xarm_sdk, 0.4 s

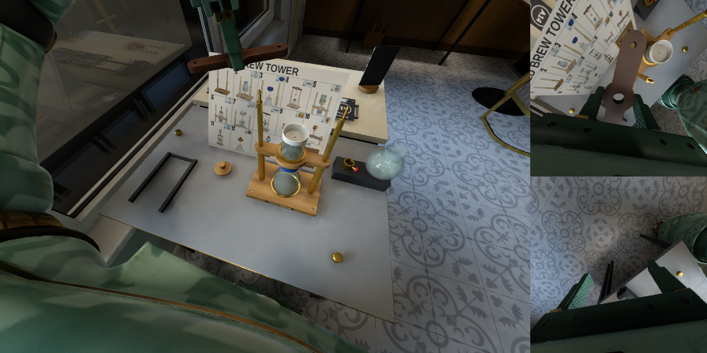R 477 -432 277, -1 -1 -100, -90 44 1, 98. L 514 218 357, 7 -14 -99, -87 -50 1, 51. Base. Head 22 57. Camera 190 27 508, 51 21 -84, 38 -92 0
right.set_servo_cartesian([477.0, -431.6, 277.4, 179.4, -0.7, -116.2])
right.set_gripper_position(754)
left.set_servo_cartesian([514.1, 217.6, 357.1, 179.3, -8.8, -60.1])
left.set_gripper_position(393)
base.move(0.0, 0.0, 0.0)
head.move(22.4, 56.6)

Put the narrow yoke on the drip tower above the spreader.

right.set_servo_cartesian([477.0, -431.7, 277.4, 179.4, -0.7, -116.2])
left.set_servo_cartesian([505.8, 132.7, 369.4, 179.6, -7.1, -74.0])
left.set_gripper_position(316)
